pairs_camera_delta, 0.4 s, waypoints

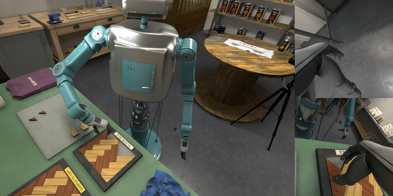R -266 204 975, -6 75 66, 100 3 6, 46, tips 14 16 125, 24 77 125, 6 77 125. L 283 399 1249, 25 51 82, 22 -85 47, 96, tips 15 12 123, 21 -106 124, 4 -106 125. Base. Camera 1680, 7 -75 -66

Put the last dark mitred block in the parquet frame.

R: position x=+0 y=+0 z=+0 grip=-1 thumb thumb_x=+0 thumb_y=-1 thumb_z=+0 index index_x=+0 index_y=+0 index_z=+0 middle middle_x=+0 middle_y=+0 middle_z=+0 | L: position x=+0 y=+0 z=+0 | base forward=-7 left=-11 turn_left=+0.0
